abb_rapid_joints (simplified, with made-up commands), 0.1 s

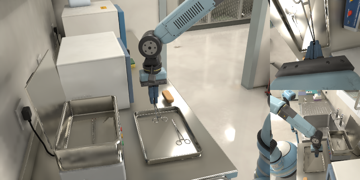R joints -75 10 -6 119 1 51 73, 338 466 133, 0 0 -100, 9 100 0, 5. Camera -457 665 623, 87 -14 -48, -20 -98 -7
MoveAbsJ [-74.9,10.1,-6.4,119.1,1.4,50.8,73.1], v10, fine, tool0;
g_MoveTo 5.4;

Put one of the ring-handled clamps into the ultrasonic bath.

MoveAbsJ [-75.8,9.8,-5.3,112.7,1.1,57.5,74.9], v300, fine, tool0;
g_MoveTo 0.0;
